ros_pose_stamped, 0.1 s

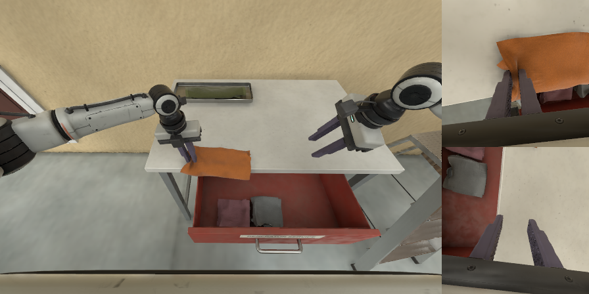R 468 -290 922, 26 17 -95, 97 -3 26, 44. L 494 109 814, 0 -13 -99, 0 -99 13, 13. Base. Head 0 52. Camera 145 1 1329, 62 0 -79, 0 -100 0
right_pose: {position: {x: 0.4678, y: -0.2902, z: 0.9224}, orientation: {x: 0.700, y: 0.696, z: 0.155, w: 0.032}}
right_gripper: {position: 0.0443}
left_pose: {position: {x: 0.4943, y: 0.1092, z: 0.8142}, orientation: {x: 0.998, y: 0.001, z: 0.001, w: 0.064}}
left_gripper: {position: 0.0135}
base: {forward: 0.0000, left: 0.0000, turn_left: 0.000}
head: {pan: 0.002, tilt: 0.907}

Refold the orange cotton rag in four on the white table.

right_pose: {position: {x: 0.4683, y: -0.2901, z: 0.9223}, orientation: {x: 0.700, y: 0.696, z: 0.155, w: 0.031}}
left_pose: {position: {x: 0.4934, y: 0.1048, z: 0.8122}, orientation: {x: 0.997, y: 0.001, z: 0.002, w: 0.073}}
left_gripper: {position: 0.0062}
base: {forward: -0.0001, left: 0.0000, turn_left: 0.000}
head: {pan: 0.002, tilt: 0.908}
